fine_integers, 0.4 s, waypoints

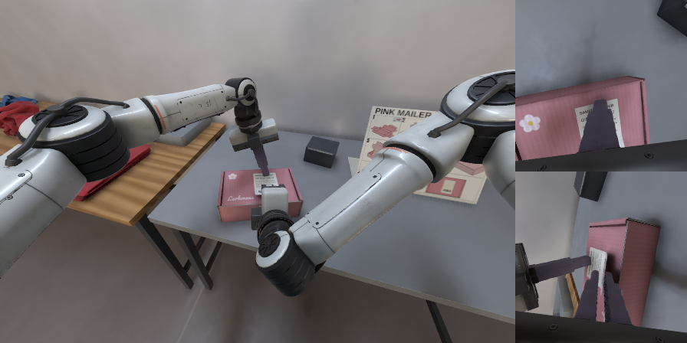R 482 -28 881, 89 3 -45, -45 -1 -89, 10. L 591 -27 871, 2 -26 -97, 7 -96 26, 0. Base. Head 0 40. Camera 153 0 1237, 77 0 -64, 0 -100 0
48195,-2800,88058,-15673,15180,-9277,1026,59110,-2652,87054,28755,1110,214,0,0,0,0,-11,6988

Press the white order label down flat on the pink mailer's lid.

44622,-3403,88691,-17824,13792,-8015,92,59108,-2755,86030,28752,1111,129,0,2,4,-1,-26,6989
